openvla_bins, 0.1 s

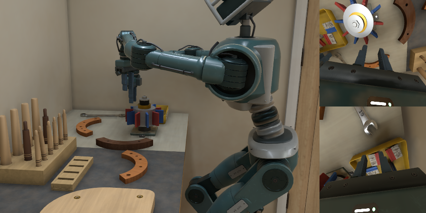R -137 -33 1876, -1 97 25, 28 -24 93, 32. L -137 -83 1601, 0 97 25, -56 20 -80, 30. Base. Camera 1271, 1 -97 -25

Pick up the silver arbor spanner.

128 128 128 128 128 128 73 128 128 128 128 128 128 70 135 116 138
